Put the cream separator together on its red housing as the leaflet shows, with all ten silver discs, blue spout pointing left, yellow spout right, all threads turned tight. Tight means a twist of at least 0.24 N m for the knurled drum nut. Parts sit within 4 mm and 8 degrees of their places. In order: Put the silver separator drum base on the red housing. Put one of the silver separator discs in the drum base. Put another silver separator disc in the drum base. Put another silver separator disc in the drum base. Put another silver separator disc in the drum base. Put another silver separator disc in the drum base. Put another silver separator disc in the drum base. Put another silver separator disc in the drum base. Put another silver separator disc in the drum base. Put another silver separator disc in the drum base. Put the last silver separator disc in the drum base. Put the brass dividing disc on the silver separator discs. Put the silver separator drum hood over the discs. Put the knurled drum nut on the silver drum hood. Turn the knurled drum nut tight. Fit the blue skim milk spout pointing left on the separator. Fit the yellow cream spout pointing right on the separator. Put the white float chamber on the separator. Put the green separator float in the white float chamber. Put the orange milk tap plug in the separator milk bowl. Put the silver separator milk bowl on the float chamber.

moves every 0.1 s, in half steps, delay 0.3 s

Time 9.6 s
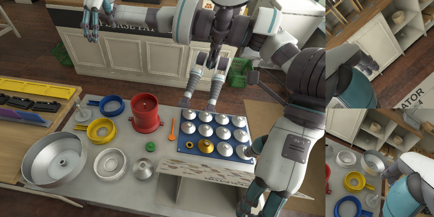C551 R440578421500600499462499408119t521486652i530630654m506630655e420599527 L549593275500600500539500592119t522514652i530370654m506370654e656596327

hold
R500496500 L500496500
R502488501e500492497 L500486500e488506499
R502476501e500482497 L502474501e482504502
R499464502e500468500 L499464502e480492503
R499456502e500458503 L499454502e480480503
R502448501e500450503 L502448501498500499500e479476502
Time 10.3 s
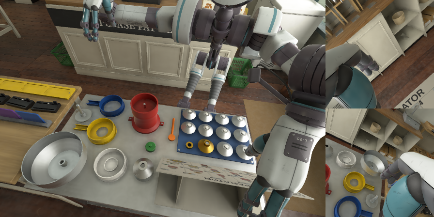C551 R440574421500600499462499408119t521486652i530630654m506630655e420596526 L549589275499600500539500592119t522514652i530370654m506370654e654597327

R502448501e500450503 L500448500e480472503
R500452500499500502500e500454503 L500452500e485468504
R500460500e502460504 L500458500e489468505
R500458500e502456504 L499456502e489466505
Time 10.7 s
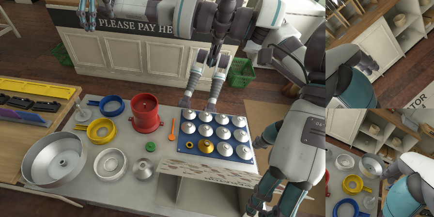C551 R440564422500600499462499408119t521486652i530630654m506630655e420586527 L549579275500600500539501592119t522514652i530370654m506370654e649592327

R500456500e500454503 L500456500500500500500e489466505
R500456500e500456503 L500456500e492466504
R500462500e500462503 L500462500e492470504
R500462500e502462504 L500464500e492470504
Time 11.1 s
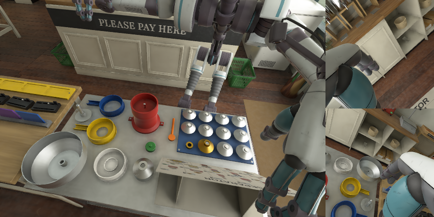C551 R440554422499600499462499408119t521486652i530630654m506630655e420576527 L549568275499600500539501592119t522514652i530370654m506370654e647584328

R500464500e502462504 L500462500e494468505
R500460500e502460504 L500458500e493466507
R500456500e503454507 L500454500e490464507
R500454500e503450507 L500454500e491462509
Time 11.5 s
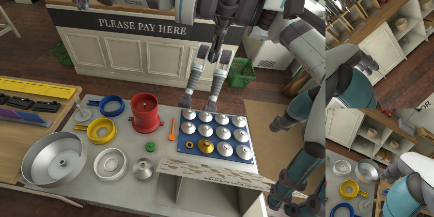C551 R440546422499600499462499408119t521486652i530630654m506630655e420567528 L550560275499600500539501592119t522514652i530370654m506370654e645577329

R500456500e503454507 L499458502e493462510
R500454500e504452508 L500456500e493462510
R500458500e503452510 L500458500e490466510
R501464498e503456510 L498466499e489472512
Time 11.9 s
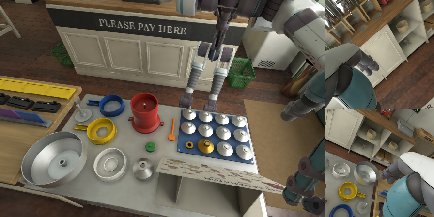C551 R440537422499600499462499408119t521486652i530630654m506630655e421557529 L550551275499600500539501592119t522514652i530370654m506370654e643569331

R500474497e504466508 L498478499e492476514
R500486497e504478505 L500490497e492488514
R500500497501500498500e502494501 L500504497e491504509
L498510499501500498500e492510501
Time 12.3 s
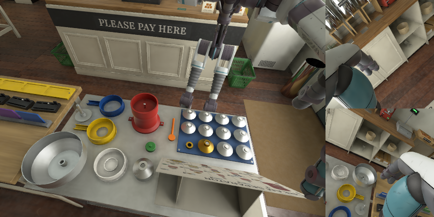C551 R440529422499600499462499408119t521486652i530630654m506630655e422547531 L549544275499600500539501592119t522514652i530370654m506370654e641563334

hold
hold
hold
hold
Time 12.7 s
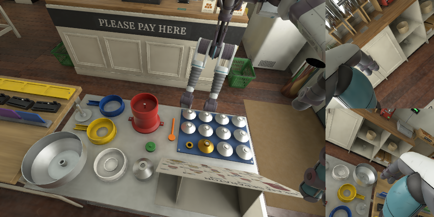C551 R440530421500600500462500408119t521486652i530630654m506630655e422546531 L549545275500600500539500592119t522514652i530370654m506370654e640564335

Li499500500m500508500
Li496500500m500532494
Li494500499m501561471
Li494500499m502561446
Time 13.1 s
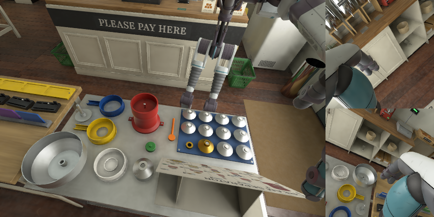C551 R440529421500600500462499408119t521486652i530630654m506630655e422546531 L549545275500600500539500592119t522514652i529370654m506376654e640563335

Li496499499m502536454
hold
L500498500i499500500m501503491
Lm501501493
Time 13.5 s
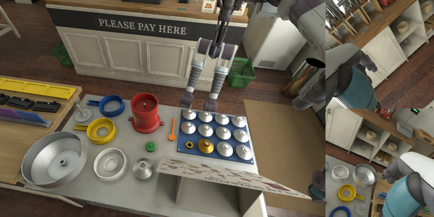C551 R440529421500600500462500408119t521486652i530630654m506630655e422546531 L549544275500600500539500592086t522514652i522370653m508444601e640563335

hold
hold
hold
hold
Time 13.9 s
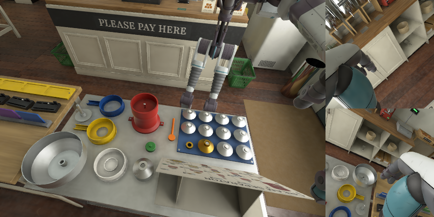C551 R440529421500600500462500408119t521486652i530630654m506630655e422546531 L549544275500600500539500592086t522514652i522370653m509446593e640563335

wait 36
R495514494t500502501i500498501m500497500 L500518514502504501500t500497501i500510502
R487532488500502500500t500506501i500494501m500494500 L498540530500510503500t500494501i500513502
R480552480500504500500t500509501i500491501m500491500 L496564547500516503500t500491501i500514501
R475562477500506500500t500510501i500491500m500490500 L495574558500520503500t500490500i500511500
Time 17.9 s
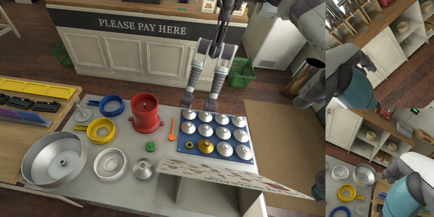C551 R439530421500600499462499408119t521487652i530629654m506630654e422547531 L549545276500600501540500592083t522513652i522373653m509446593e640564335

R471570475500506500500t500510500i500491500m500490500 L496582564503522502500t500490500i500510500
R471572475499508502500t500510500i500490500m500489500 L496584564503524502500t500490500i500510497
R473574473500508503500t500510500i500490500m500489500 L495584565505524503500t499490500i500510491
R471574472502506501500t500510500i500490500m500489500 L497584566505522503500t500490499i502510486
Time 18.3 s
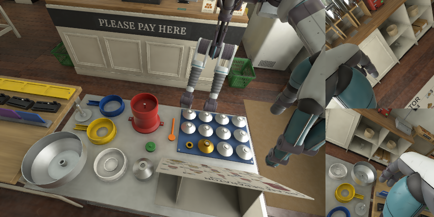C551 R434543416500600499458500409097t522499654i530616655m506617654e422558529 L549561287498600500552501586062t522500653i522391654m509446593e648578339

R470574474500506500500t500511500i500490500m500490500 L498584565505522503500t500490495i502509485e542556535
R470574474499506502500t500510500i500489500m500490500 L496586564505522503500t501490487i502508490
R470574474499506502500t500509500i500489500m500489500 L495584565505522503500t502489482i501508496
R471574472499506502500t500509500i500489500m500489500 L495584565505522503500t502491486i501503499
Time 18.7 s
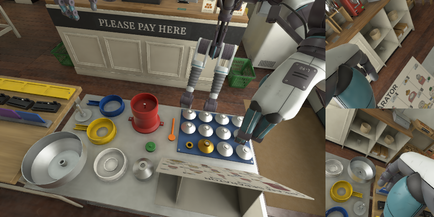C551 R428558411500600500454500411070t522512653i530603655m506603654e424568528 L548578302496600503565501576041t522487652i524406640m509446593e656592346

R473574473499508502500t500509500i500490500m500489500 L496584564503524502500t501492493i501504500
R471574475499508502500t500509500i500494500m500495500e510532500 L496584564503524502500t500494499i500501500
R470572474499506502500t500504500i500495500m500495500e510532497 L495584565506522502500t500500502i500504499m500500499
R471574472499506502500t500505499i500494499m500497499e508528496 L495584565506522502500t500504500i500501500m499500500
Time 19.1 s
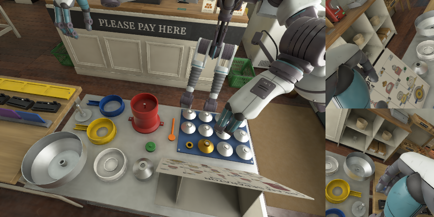C551 R420576404500600500449500414041t522525653i530587655m506588655e426575528 L547599317495600506578501562023t524473634i525414635m509446593e664603354

R470574474499506502500t500500499i500498500m500499500e508524496 L496584564503522502500t500501499i500501500
R473574473499506502500t500502500m500499500e507524493 L498584562503522502500t500496498
R471572472499508502500t500506499i500497499m500498500e507524490 L496582564505522503500t500494499
R471574472499508502500t500499500i500501500m500499500e507526490 L495584565506522502500t500497499i500503499
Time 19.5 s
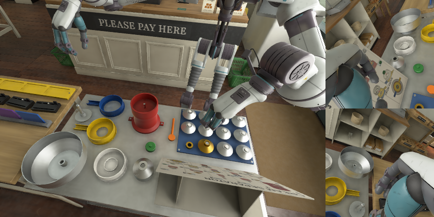C551 R415590399500600500445499416033t522530653i530582654m506584654e427581528 L547614330495599509587500550024t524474634i525415635m508446593e671613363

R470574474500506500500t500499500i500501500e508530486 L495584565504522501500t501493498i502508497m501500496
R470574474500506500500t500499501i500503501e509534484 L495582563504522501500t500499500i500499500m501500500
R470572474499506502500i500501500m500501500e510536483 L495584563506524502500m500500501
R471572472499508502500e513538482 L496584561505524503500
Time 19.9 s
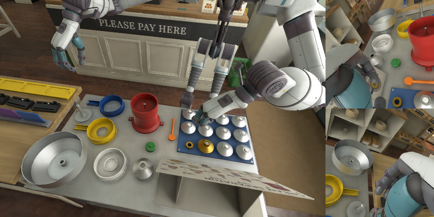C551 R407608393500600500441500419032t521531653i530583655m506583654e429586525 L546634346496599513594500533013t524467632i527420633m509446591e676620372

R471574472499508502500e513538478 L498586555503522502500
R470574474497508500500e515540479 L499582543504518501500
R471578475499508502500e517542480 L499570526503512500500
R475574477499508502500e518540478 L499548509502506501500
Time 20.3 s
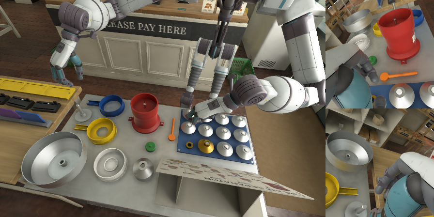C551 R402622388500600500437500422032t522532653i530584654m506584654e431594520 L545650357497599516598500519017t524468633i526415635m508446593e679625380

R481566482e516534484 L499524502
R488560489499504502500e516530492 L500510500
R496546495
R498532499
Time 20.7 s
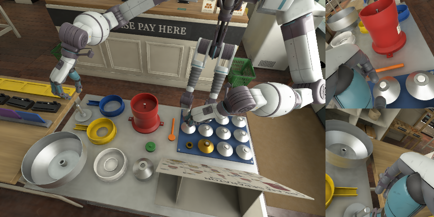C551 R396638383500600500433500425032t522532653i530584654m506584654e434602515 L545661360498598518599500513017t524468633i526415635m508446593e679628383

R500518500
R500506500
L500498500
hold
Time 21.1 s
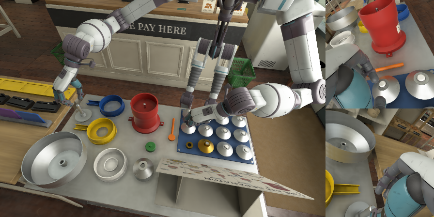C551 R395645383499600499432499426032t522532653i530584654m506584654e436605515 L545661360497598518599500513017t524468633i526415635m508446593e679628383

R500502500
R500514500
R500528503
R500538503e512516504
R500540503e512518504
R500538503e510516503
